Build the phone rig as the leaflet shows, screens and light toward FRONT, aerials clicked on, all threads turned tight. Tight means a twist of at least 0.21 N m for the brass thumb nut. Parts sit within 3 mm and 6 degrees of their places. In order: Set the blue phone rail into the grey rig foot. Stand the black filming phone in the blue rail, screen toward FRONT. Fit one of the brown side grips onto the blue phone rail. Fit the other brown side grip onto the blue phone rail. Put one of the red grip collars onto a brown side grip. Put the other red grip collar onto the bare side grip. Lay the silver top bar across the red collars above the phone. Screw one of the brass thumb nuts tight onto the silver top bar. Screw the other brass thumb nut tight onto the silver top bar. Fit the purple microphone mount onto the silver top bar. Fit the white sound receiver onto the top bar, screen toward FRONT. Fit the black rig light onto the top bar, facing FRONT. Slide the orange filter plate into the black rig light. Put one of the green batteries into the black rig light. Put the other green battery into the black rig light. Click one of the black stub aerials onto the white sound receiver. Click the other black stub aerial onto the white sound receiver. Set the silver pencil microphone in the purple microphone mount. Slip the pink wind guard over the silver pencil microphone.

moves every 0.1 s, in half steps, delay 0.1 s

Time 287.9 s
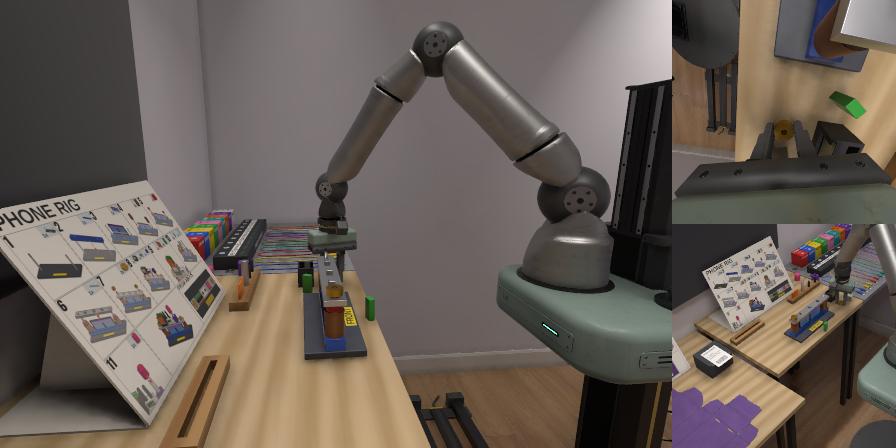C511 R499580467500600500406500465027e552451444

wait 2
R500478500500492500500
R499454497500484500500
R498428485502470501500
R496410469500458500500
R496406450501450498500
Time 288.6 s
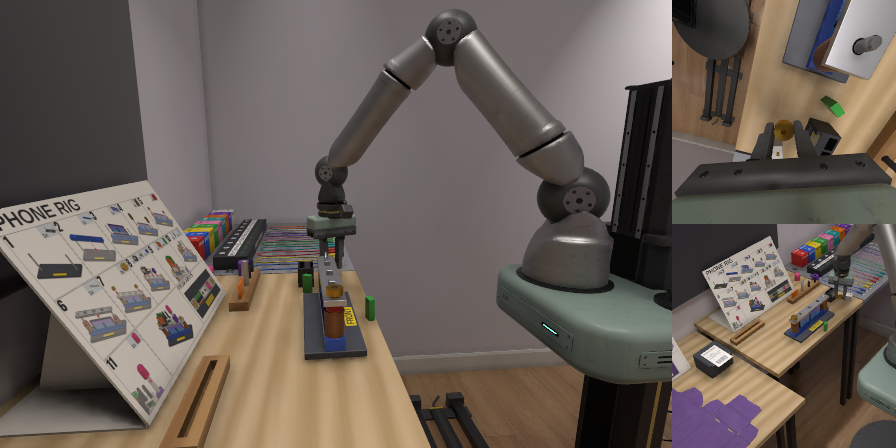C511 R499568464499600500414500449027e558446443

R492414436501444498500
R490428421500438500500
R489444415498434499500
R492470426498432499500
R494494445500436500500
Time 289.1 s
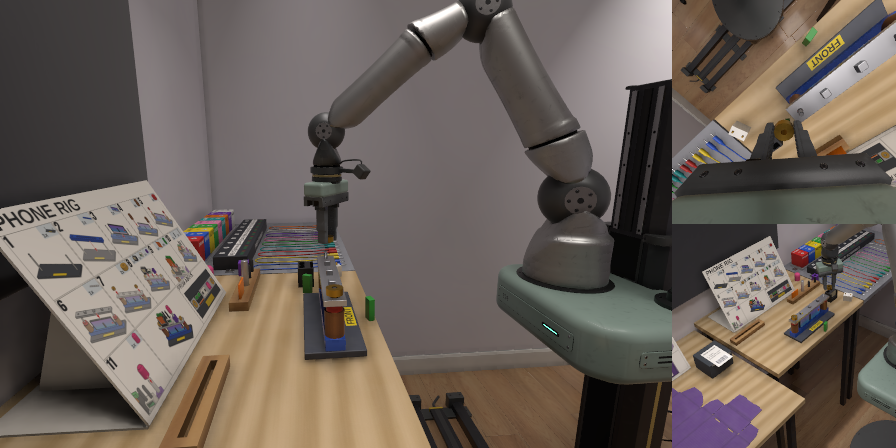C511 R496548444500600500456500410027e570438436

R497506470500456500500
R496508491498480499500
R498504499498494499500
hold
R500500500
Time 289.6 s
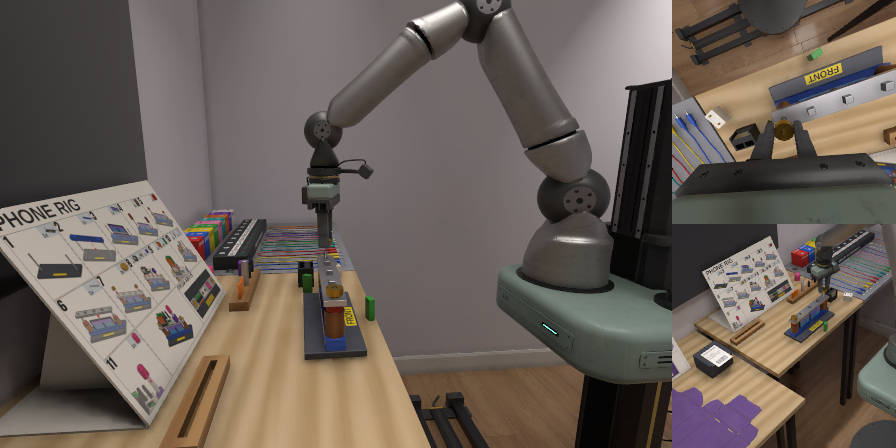C511 R496548439500600500483500401027e570438436

hold
hold
hold
R502508501
R502516501501500503500e495504511
R500516500e496504514
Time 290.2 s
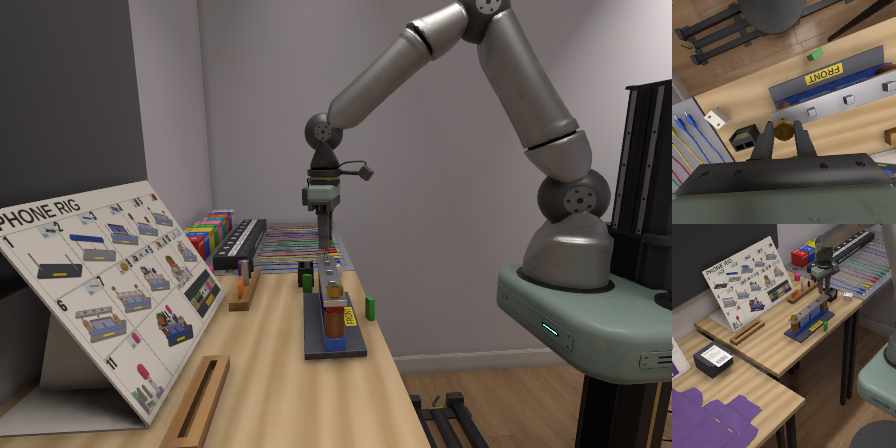C511 R496550439500600500483500401027e569438436

R500512500500500500500e494504513
R500514500e493506512
R500516500e493506512
R500510500
hold
